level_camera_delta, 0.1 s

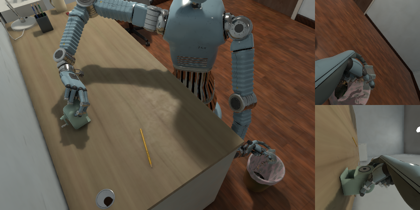R -376 658 541, -35 65 -68, 75 -24 -62, 64, tips 16 44 128, 25 124 129, 6 124 128, -10 64 57, -22 62 51. L 548 1127 561, 79 18 -58, -47 -43 -77, 31, tips 16 -52 129, 16 -129 128, 7 -70 67, -9 -64 58, -22 -63 51. Camera 1487, -5 77 64, 100 6 0

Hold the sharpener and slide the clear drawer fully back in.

R500501500500500500485t501517500i498484498m501485497r500500500l501500500 L494492507490503488485t500483499i502530497m501500499r500500500l501500500
